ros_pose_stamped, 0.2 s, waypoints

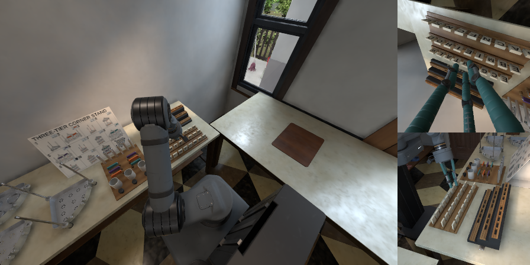R 509 -138 145, 33 -30 -89, -74 51 -44, 26. Base. Camera -2 118 829, 49 -42 -76, -65 -76 0
pose: {position: {x: 0.5087, y: -0.1378, z: 0.1446}, orientation: {x: -0.447, y: 0.865, z: -0.216, w: 0.078}}
gripper: {position: 0.0265}
base: {forward: 0.0000, left: 0.0000, turn_left: 0.000}

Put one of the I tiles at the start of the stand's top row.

pose: {position: {x: 0.5137, y: -0.1249, z: 0.1217}, orientation: {x: -0.456, y: 0.860, z: -0.227, w: -0.010}}
base: {forward: -0.0004, left: 0.0000, turn_left: 0.000}
